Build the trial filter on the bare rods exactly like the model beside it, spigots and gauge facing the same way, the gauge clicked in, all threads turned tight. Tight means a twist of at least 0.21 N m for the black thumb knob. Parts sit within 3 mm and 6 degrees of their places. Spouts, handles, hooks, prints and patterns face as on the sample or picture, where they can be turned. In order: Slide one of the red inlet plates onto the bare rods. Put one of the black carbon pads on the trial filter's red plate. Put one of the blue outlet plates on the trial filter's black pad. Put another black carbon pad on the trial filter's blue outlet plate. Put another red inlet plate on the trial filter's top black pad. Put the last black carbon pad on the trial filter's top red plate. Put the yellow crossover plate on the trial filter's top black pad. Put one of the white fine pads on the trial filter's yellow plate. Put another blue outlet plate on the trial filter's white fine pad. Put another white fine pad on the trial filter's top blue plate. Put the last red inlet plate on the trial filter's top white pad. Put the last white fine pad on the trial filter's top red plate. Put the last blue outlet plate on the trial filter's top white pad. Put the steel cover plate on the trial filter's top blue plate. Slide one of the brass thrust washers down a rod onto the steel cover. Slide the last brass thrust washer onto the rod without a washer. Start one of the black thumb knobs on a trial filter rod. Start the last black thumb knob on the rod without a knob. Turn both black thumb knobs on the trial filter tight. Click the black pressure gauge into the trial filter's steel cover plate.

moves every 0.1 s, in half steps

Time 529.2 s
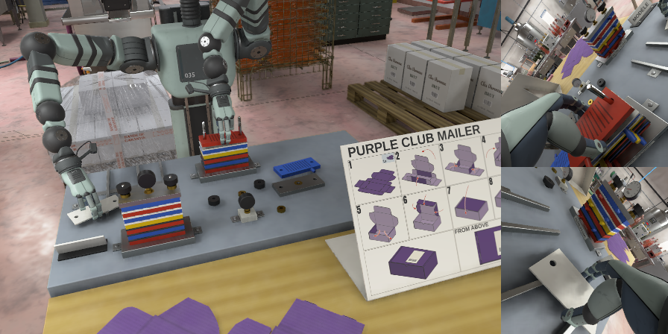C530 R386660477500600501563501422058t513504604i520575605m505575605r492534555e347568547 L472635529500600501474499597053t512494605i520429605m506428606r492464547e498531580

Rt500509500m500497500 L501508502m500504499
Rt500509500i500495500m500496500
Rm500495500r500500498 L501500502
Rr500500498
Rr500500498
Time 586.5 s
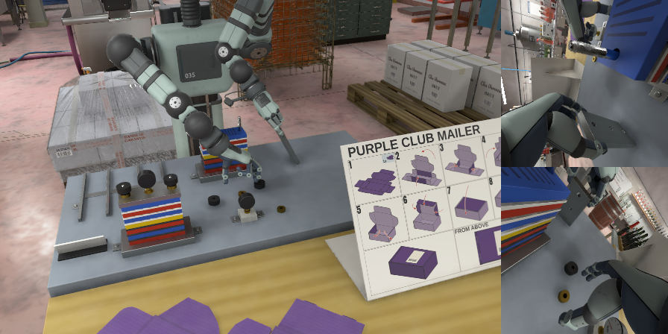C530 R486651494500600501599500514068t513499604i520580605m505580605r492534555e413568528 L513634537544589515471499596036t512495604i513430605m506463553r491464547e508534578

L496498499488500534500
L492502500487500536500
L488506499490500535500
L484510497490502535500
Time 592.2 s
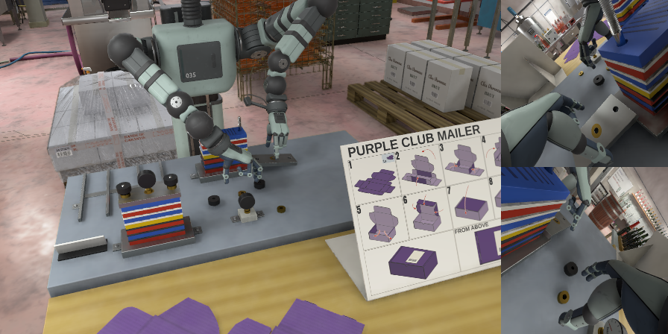C530 R486651495499600501599500514068t513499604i520580605m505580605r492534555e413568528 L509651537484599496476500597054t513506604i513415605m505464562r492466555e552553589

hold
hold
hold
hold
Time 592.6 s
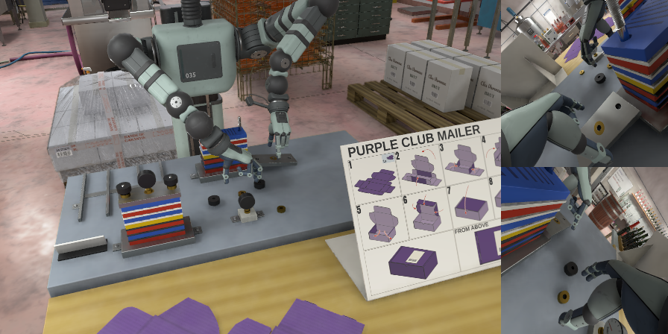C530 R486651495499600501599500514068t513499604i520580605m505580605r492534555e413568528 L510651537485599497476500597054t513506604i513415605m505464562r492466555e552553590

hold
Li501499500m500500504
Lt500501500i503498500m499497519
Lt500503499i505496499m498479536
Lt500504499i506496499m499459537
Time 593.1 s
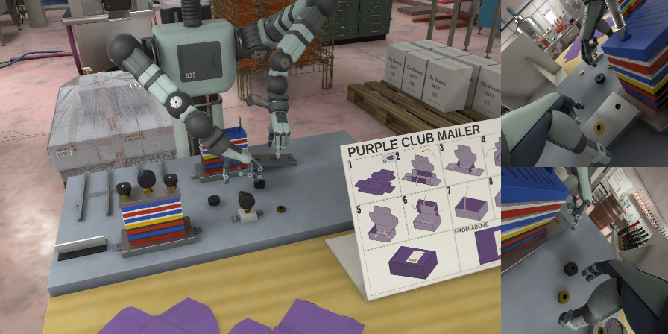C530 R486651495499600501599500514068t513499604i520580605m505580605r492534555e413568528 L510651537485599497476500597058t513507604i516414605m504461582r492466555e552553590

Li504497499m500451523
Lm502468507
Lm501482501
Lm501493500
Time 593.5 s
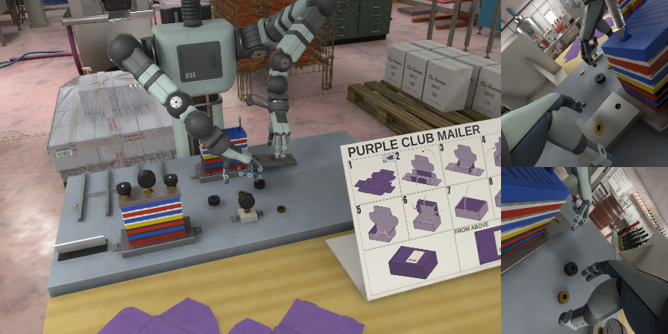C530 R486651495499600501599500514068t513499604i520580605m505580605r492534555e413568528 L510651537485599497476500597081t513510603i519414605m505414605r492466555e552553589

L499500502t500499500i500501500m500504500
L498512501499498498500t500496501i500504500m500504500
L496524501t500494501i501503500m500505500
L494530500t500493501i501500499m500504500
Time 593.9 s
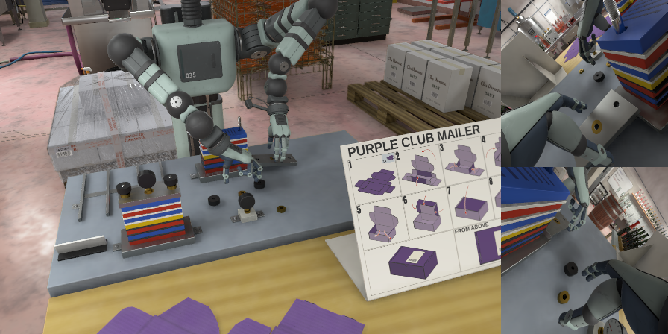C530 R486651495499600501599500514068t513499604i520580605m505580605r492534555e413568528 L510654537486599496475500597077t513507604i519420607m505416605r492466555e551555587

L494528500
L496520501i500497498
L498514501i500493498
L498510501t500491501i500497499m500504500
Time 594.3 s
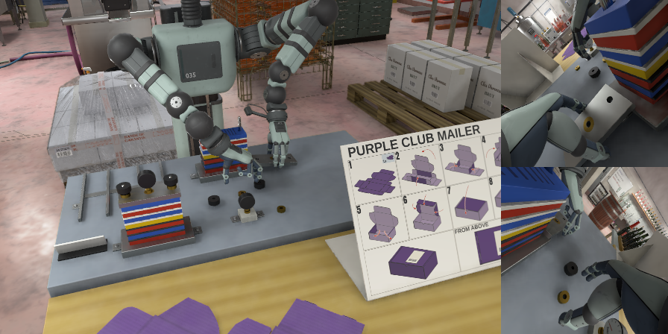C530 R486651495499600501599500514068t513499604i520580605m505580605r492534555e413568528 L509659537486599496475500597070t513502605i520420607m505419605r492466555e551558584

Lt499500500i500494498m501500500
L498500501t500501500i500498499m500499500
L498500501i500498498m500498500
Li501498499
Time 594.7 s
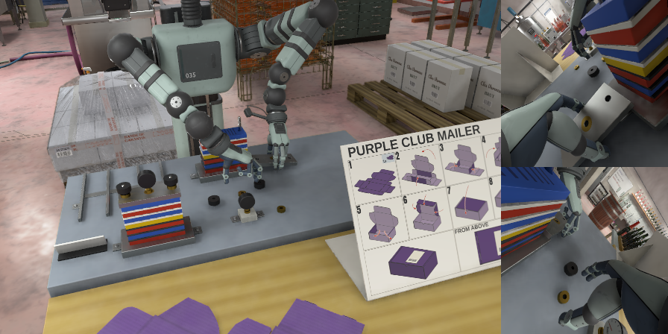C530 R486651495499600501599500514068t513499604i520580605m505580605r492534555e413568528 L509660537485599496475500597069t513501605i520420607m505419605r492466555e551559583

hold
Lt500499500i501497498m500502500
Lt500497500i500494498m500505500
Li500492498
Lt500497500m500505500
Lt500497500m500505500
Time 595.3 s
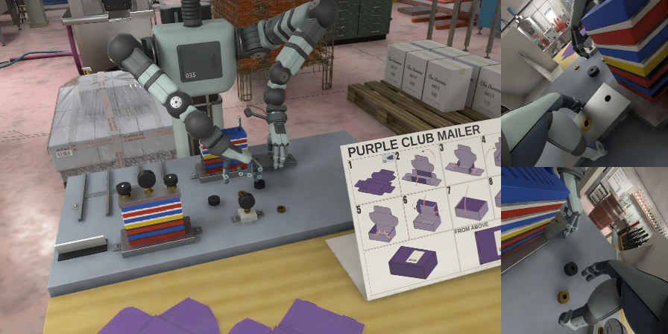C530 R486651495499600501599500514068t513499604i520580605m505580605r492534555e413568528 L509660537485599496475500597066t513498605i520414605m505425605r492466555e551559583

Lm500505500
Lt500497500m500502500
Lt500497500m500499500
Lt500495500i500503501m500503500
Lt500482499i499510502m500511498r500500498
Lt501470495i499516503m500517496
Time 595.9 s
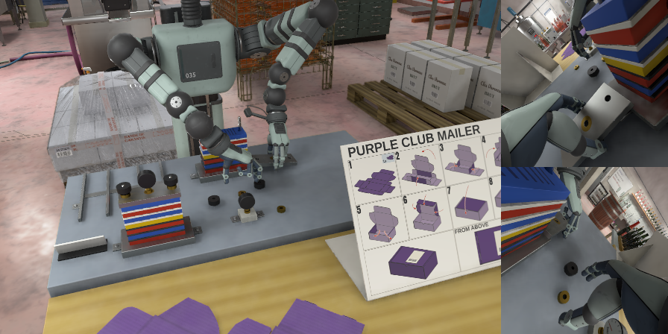C530 R486651495499600501599500514068t513499604i520580605m505580605r492534555e413568528 L509660537485599496475500597060t513494605i520416606m505427605r492466555e551559583

Lt502467494i499516502m500518496r500500497
Lt502467493i500512501m500521495
Lt502467492i500511500m499523495r500500498
Lr500500498
Lr500500498
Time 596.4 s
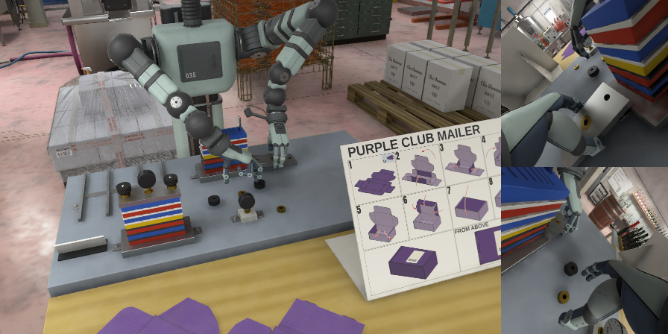C530 R486651495499600501599500514068t513499604i520580605m505580605r492534555e413568528 L509660537485599496475500597053t513492605i519425607m505426605r492466551e551559583

hold
Lr500500498
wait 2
Lt501468492r500499499
L498496501501500498500
